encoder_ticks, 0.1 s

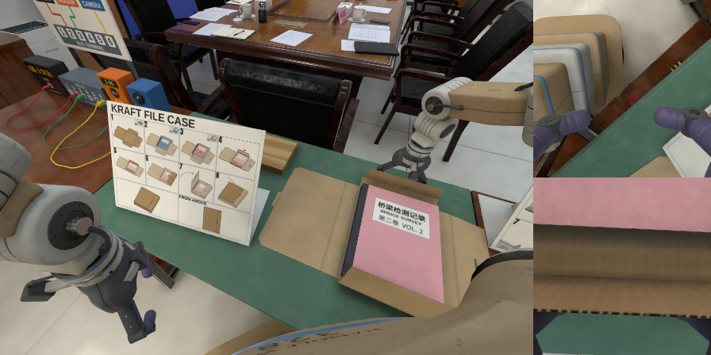R joints 89 64 -117 62 -63 12 48, 355 -591 2, 0 0 -100, 73 68 0, 40, tips 0 -29 130, 0 28 131. L joints 114 10 -100 129 -71 13 29, 259 104 159, -1 -2 -100, 100 -1 -1, 52, tips 0 34 133, 0 -34 133. Torso joints 496. Base. Head -23 49. Camera 94 -33 563, 61 -26 -75, -39 -92 0
3055,2776,722,2753,1326,2183,2598,40,0,-29,130,0,28,131,3343,2167,915,3516,1245,2200,2375,52,0,34,133,0,-34,133,496,0,0,2048,1786,2601

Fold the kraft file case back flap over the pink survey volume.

3059,2794,730,2796,1322,2161,2616,40,0,-28,130,0,28,130,3343,2167,915,3516,1245,2200,2375,52,0,35,133,0,-34,133,496,0,0,2048,1787,2601
